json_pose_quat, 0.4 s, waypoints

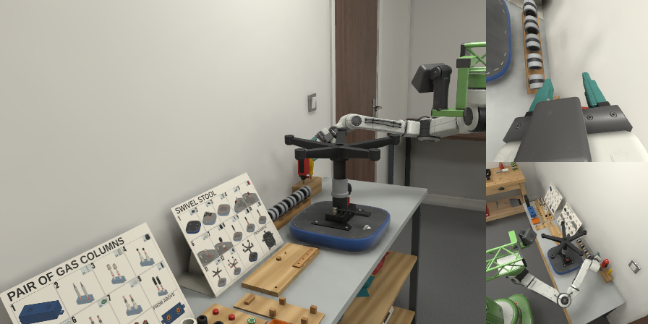R 1005 -6 251, 56 65 -51, 67 1 74, 59. Base. Camera 181 1740 729, 55 -80 -25, -83 -55 -6
{"arm": {"position": [1.005, -0.006, 0.251], "rotation": [0.046, 0.504, 0.709, 0.491], "gripper": 0.059}, "base": [0.000, 0.000, 0.000]}

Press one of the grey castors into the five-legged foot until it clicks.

{"arm": {"position": [0.988, -0.007, 0.110], "rotation": [0.049, 0.508, 0.708, 0.488], "gripper": 0.068}}
